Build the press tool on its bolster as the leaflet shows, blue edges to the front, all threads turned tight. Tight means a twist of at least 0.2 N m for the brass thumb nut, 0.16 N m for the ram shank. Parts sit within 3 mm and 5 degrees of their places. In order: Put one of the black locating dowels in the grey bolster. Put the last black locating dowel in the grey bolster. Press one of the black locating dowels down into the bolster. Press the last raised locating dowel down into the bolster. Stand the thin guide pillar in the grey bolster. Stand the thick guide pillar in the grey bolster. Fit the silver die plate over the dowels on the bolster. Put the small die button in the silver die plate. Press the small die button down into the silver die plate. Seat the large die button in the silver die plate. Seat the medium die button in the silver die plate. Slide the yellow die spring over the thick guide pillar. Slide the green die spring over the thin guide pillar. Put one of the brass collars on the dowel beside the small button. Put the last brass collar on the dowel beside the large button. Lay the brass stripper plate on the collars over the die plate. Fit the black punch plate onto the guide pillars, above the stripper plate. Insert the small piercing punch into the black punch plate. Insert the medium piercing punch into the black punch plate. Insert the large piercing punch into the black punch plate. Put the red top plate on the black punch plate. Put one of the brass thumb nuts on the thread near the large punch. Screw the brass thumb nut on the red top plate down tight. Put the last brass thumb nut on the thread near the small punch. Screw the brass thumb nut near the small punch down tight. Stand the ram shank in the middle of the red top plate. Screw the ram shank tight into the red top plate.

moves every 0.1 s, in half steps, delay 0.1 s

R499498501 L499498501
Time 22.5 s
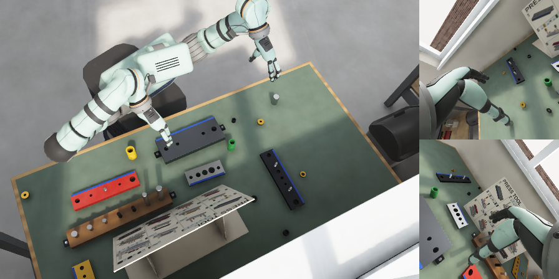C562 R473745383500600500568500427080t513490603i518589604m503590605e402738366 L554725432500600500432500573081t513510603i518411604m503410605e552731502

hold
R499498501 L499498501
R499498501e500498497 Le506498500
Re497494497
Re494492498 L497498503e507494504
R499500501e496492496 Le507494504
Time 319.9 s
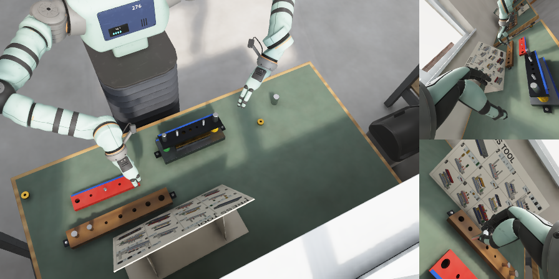C562 R456768356500600499553500415006t513528604i520547605m506547605e373698383 L542741416487599489546516588070t513502605i520420605m505419605e567694512

R575484587501494499500
R575484587500492500500
R575484587500492500500
R575484587501492499500
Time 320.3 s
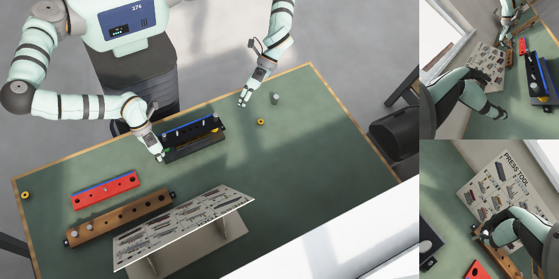C562 R473765375500600500558500419006t513528604i520547605m506547605e389696382 L543741416487599489546516588070t513502605i520420605m505419605e567695512

R574484589501492499500
R574482589501494499500
R572484585500494500500
R563490574500494500500e577492531
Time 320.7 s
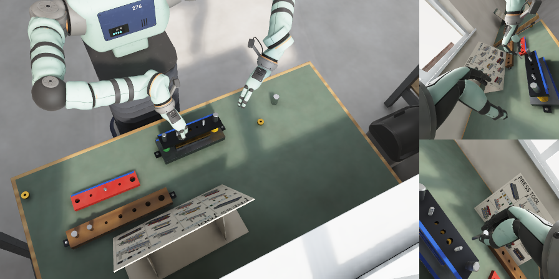C562 R490762395500600501562501422006t513528604i520547605m506547605e409695386 L543741416487599489546516588070t513502605i520420605m505419605e567695512

R548498561501494499500e564498530
R529514539
R513532522500496497500
R503532508
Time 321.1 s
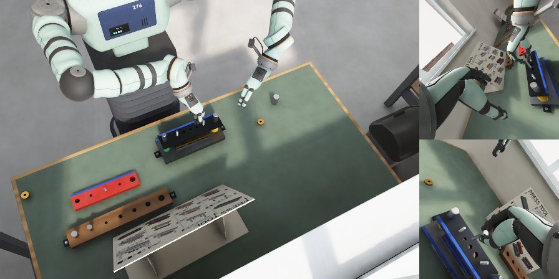C562 R502763408499600501565501424006t513528604i520547605m506547605e423695392 L543741416487599489546516588070t513502605i520420605m505419605e567694512

R499522501
R496510502500500500500
hold
hold
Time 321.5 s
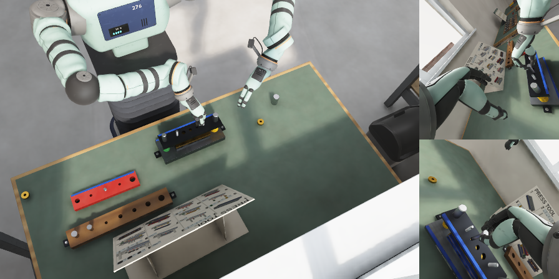C562 R503768409500600500566500425006t513528604i520547605m506547605e425699392 L542741415487599489546516588070t513502605i520420605m505419605e567694512

R499496501
hold
hold
hold
hold
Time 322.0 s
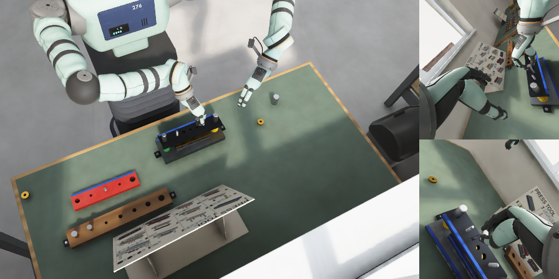C562 R503768409500600500566500425006t513528604i520547605m506547605e425699392 L543741416487599489546516588070t513502605i520420605m505419605e567694512

hold
hold
R494498500
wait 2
R497496500
hold
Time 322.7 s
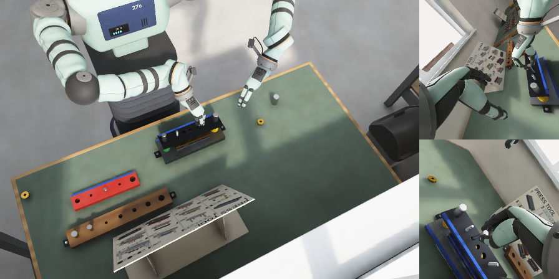C562 R502769409500600500566500425006t513528604i520547605m506547605e425699392 L543741416487599489546516588070t513502605i520420605m505419605e567694512

hold
R497496503496500499500
R497496503493500496500
R499496501494500498500
R497498500
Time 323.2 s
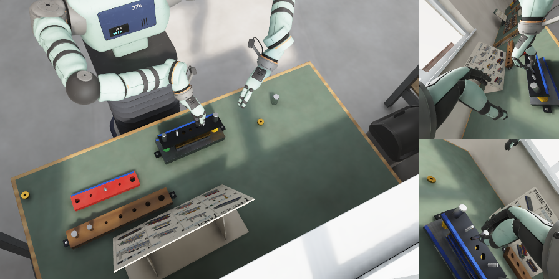C562 R503768409501600498566497425006t513528604i520547605m506547605e425699392 L543741416487599489546516588070t513502605i520420605m505419605e567694512

R497502500
R496508502
R496510502
R497508500
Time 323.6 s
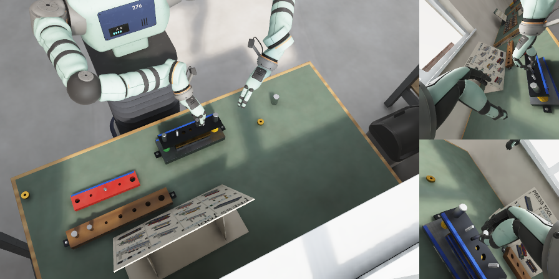C562 R503770409501600497566497425006t513528604i520547605m506547605e426700392 L543741416487599489546516588070t513502605i520420605m505419605e567694512

hold
hold
hold
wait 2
R496504504496500499500
